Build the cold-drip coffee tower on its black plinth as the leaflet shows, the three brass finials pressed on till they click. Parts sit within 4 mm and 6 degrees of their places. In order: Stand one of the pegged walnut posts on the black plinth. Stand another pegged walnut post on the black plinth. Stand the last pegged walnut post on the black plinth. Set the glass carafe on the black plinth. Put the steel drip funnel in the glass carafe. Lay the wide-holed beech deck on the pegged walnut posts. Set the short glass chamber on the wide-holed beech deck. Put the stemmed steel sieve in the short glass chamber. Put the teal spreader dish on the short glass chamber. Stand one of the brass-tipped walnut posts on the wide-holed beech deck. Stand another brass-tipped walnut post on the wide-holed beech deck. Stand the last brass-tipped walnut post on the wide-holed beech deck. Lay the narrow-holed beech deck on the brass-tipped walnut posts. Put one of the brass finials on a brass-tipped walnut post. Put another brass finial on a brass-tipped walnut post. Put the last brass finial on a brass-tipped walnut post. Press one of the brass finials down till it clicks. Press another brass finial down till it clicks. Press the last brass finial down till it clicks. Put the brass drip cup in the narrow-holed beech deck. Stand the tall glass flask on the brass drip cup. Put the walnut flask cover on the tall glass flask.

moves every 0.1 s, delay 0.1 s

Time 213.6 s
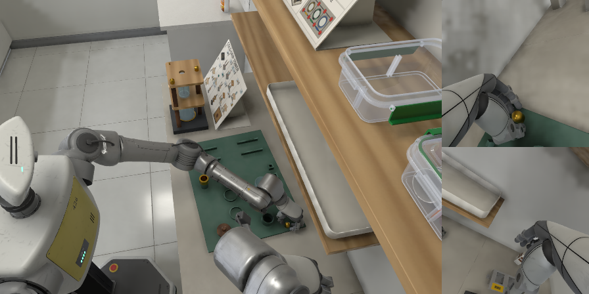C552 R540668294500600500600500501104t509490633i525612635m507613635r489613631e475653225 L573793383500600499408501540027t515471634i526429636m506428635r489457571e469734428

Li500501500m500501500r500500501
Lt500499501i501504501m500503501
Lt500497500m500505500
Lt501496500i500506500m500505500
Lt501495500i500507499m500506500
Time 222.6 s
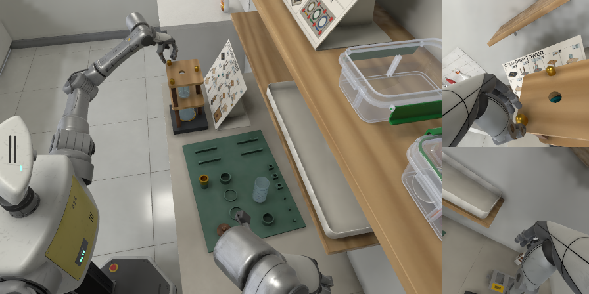C552 R540668294500600500600500501104t509490633i525612635m507613635r489613631e475653225 L443712553502600500427501432030t515473634i526427636m506427635r489455564e363702485

Lr500501505
Li500501500r500501504
Lr500501502
hold
hold
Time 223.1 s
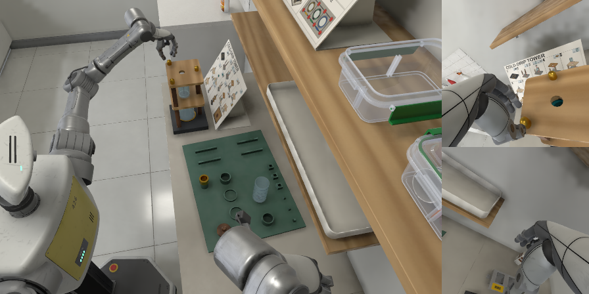C552 R540668295500600500600500501104t509490633i525612635m507613635r489613631e475653225 L443709553502600500427501432030t515473634i526426636m506426635r489456571e364700486

hold
L498498498
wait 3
Lt500497500i500495500m500499500
Lt503484500i501480501m501486504r500501507
Lt508456491i503446490m500455503r498491536
Lt513436475i502436478m499426486r494446557
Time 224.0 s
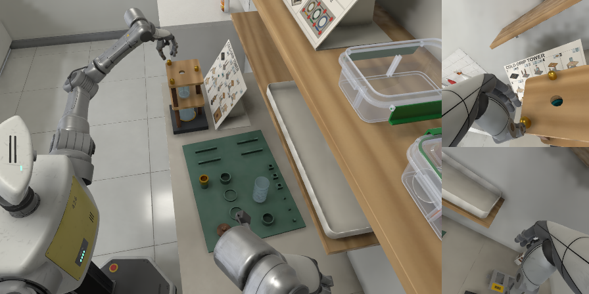C552 R540668294500600500600500501104t509490633i525612635m507613635r489613631e475653225 L442708552502600500427501432031t515468634i526419636m507422637r489457573e364700486

Lt513441466i501447471m498432474r492399532
Lt508467477i500474480m498459475r494401493
Lt503489491i500490490m499484486r498443474
Lt500500501i499501501m499497497
Lt499506502i493524520m499524516r500505504
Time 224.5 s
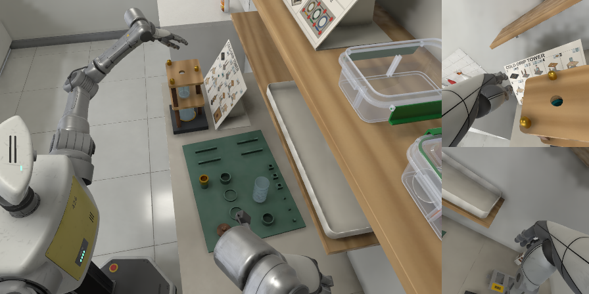C552 R540668295500600500600500501104t509490633i525612635m507613635r489613631e475653225 L442708552502600500427501432040t530398604i529348607m505337613r481348610e364700486

Lt497520498i489559531m499576521r502549523
Lt495539489i492585522m501605484r506596505
Lt494545484i498572506m503582453r507594461
Li501540498m502535455r506555447
Lt499512489i501515497
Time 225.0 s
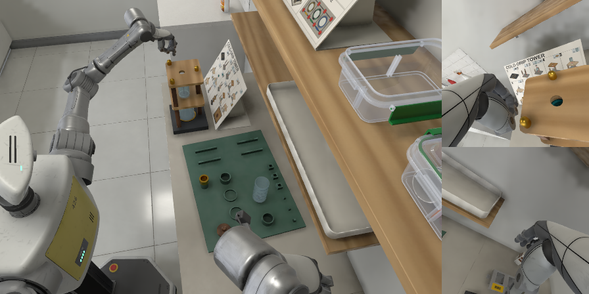C552 R540668295500600500600500501104t509490633i525612635m507613635r489613631e475653225 L442708552502600500427501432000t524438600i517428639m505446605r487443610e364700485

Lt500505495i500502499m500502492
Lt500503496i500505499m500500494r500500494
L498502500i500502499m500500496r500499495
L497509502500500501500i500502499
L497513502500500502500
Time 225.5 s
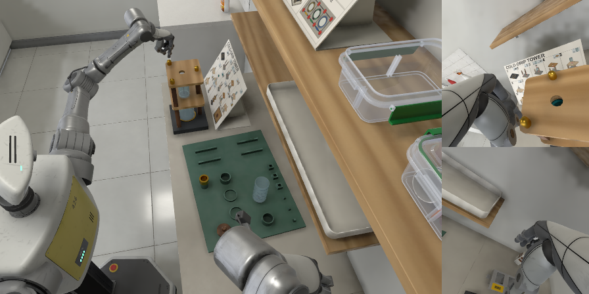C552 R540668294500600500600500501104t509490633i525612635m507613635r489613631e475653225 L442709552502600500427501432000t523452587i519448635m506453580r489457573e363700485

L498513501e498502499
L499512499i499497501e497502499
L498516499i499496502
L497517500i499494503
L497517502i498491504
